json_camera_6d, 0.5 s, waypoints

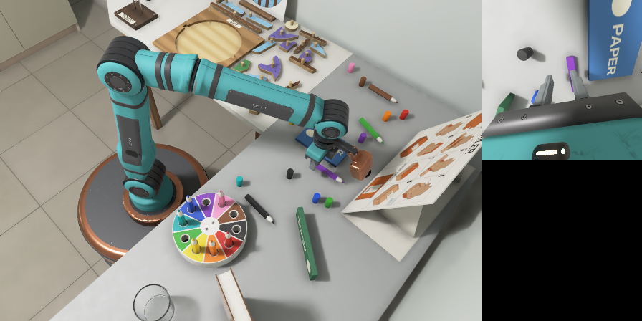R 239 5 1140, 0 51 86, 63 -67 40, 34. Base. Camera 1027, -1 -54 -84
{"arm": {"position": [0.239, 0.005, 1.140], "rotation": [-0.780, -0.540, 0.316, 0.626, -0.672, 0.396], "gripper": 0.034}, "base": [0.000, 0.000, 0.000]}

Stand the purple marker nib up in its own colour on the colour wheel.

{"arm": {"position": [0.263, -0.004, 1.155], "rotation": [-0.757, -0.596, 0.268, 0.650, -0.642, 0.406], "gripper": 0.034}, "base": [0.000, 0.000, 0.000]}
